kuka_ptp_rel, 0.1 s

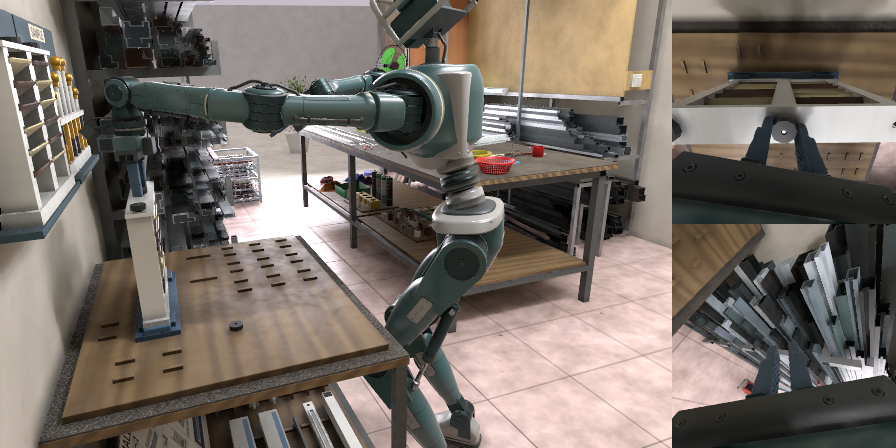R joints 100 36 -95 114 -135 69 -12, 558 -71 354, 80 17 -57, 56 11 82, 13. L joints 96 47 -86 37 -94 98 -161, 566 511 296, 1 -1 -100, 47 -88 1, 28. Torso joints 364. Base. Camera -245 1321 532, 37 -88 -30, -92 -38 -3

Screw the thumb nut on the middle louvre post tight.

L: PTP_REL {A1 0.00, A2 -0.08, A3 -0.01, A4 -0.15, A5 -0.01, A6 0.00, A7 -0.16}
L: GRIP(39.0)
